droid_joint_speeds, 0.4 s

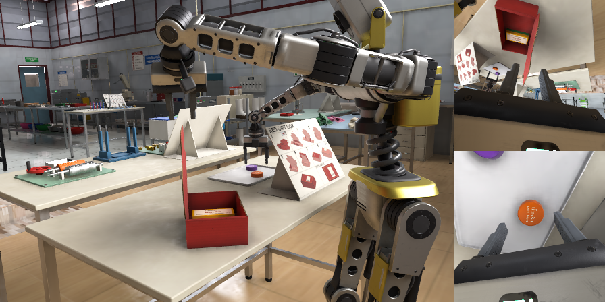R joints 88 94 -119 78 -82 60 -94, 278 -618 73, 0 0 -100, -97 25 0, 85. L joints 97 34 -78 49 -62 95 -70, 580 202 371, 0 -57 -82, 100 -1 0, 37. Torso joints 480. Base. Camera 551 1050 432, -8 -98 -18, -100 9 -3

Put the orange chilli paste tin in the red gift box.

[-0.05, -0.05, -0.05, -0.03, 0.05, -0.09, -0.01, 0.27, 0.00, -0.01, 0.00, -0.01, 0.00, 0.00, 0.00, 0.66, 0.000, 0.000, 0.000, 0.000]
